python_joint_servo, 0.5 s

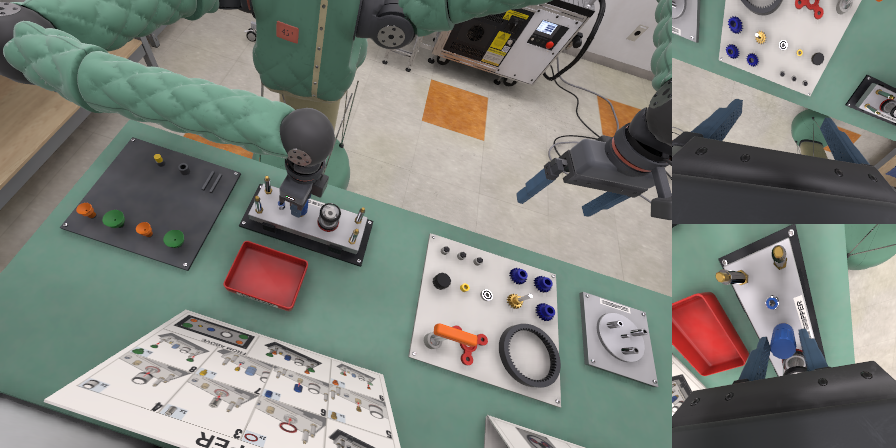R joints 102 21 -90 104 -78 92 9, 675 97 84, 0 -1 -100, -97 25 0, 41. L joints -17 126 24 98 124 -89 20, 688 532 273, 0 0 -100, 0 -100 0, 110. Torso joints 480. Base. Camera 1011 140 678, -45 6 -89, -14 98 13
right.servo_j([1.778, 0.359, -1.567, 1.823, -1.368, 1.599, 0.154])
right.gripper.move(0.041)
left.servo_j([-0.294, 2.195, 0.427, 1.704, 2.164, -1.548, 0.355])
left.gripper.move(0.110)
torso.move(0.480)
base.move(0.000, 0.000, 0.000)

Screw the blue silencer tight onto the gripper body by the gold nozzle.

right.servo_j([1.726, 0.358, -1.505, 1.823, -1.405, 1.652, -0.922])
